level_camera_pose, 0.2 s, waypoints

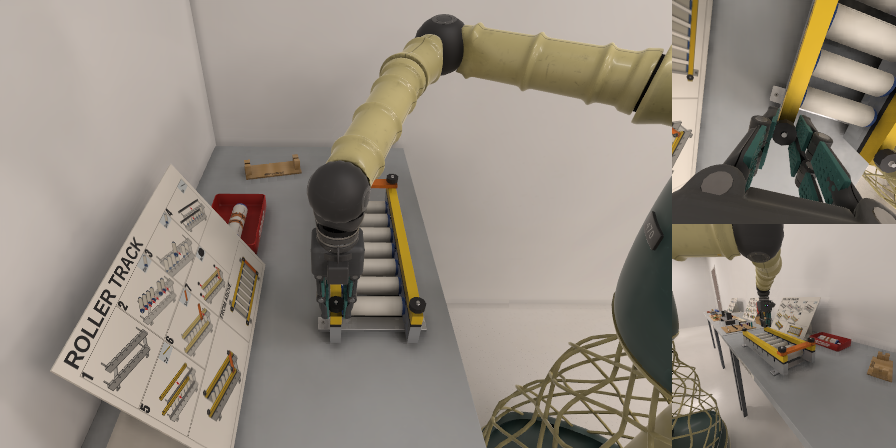R 10 560 474, 0 100 0, 100 0 2, 25. Base. Camera 665, 1 63 77, 100 -2 0
R503640369500600500600500502025 B500500500

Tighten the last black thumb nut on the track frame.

R502640369499600500600501502000
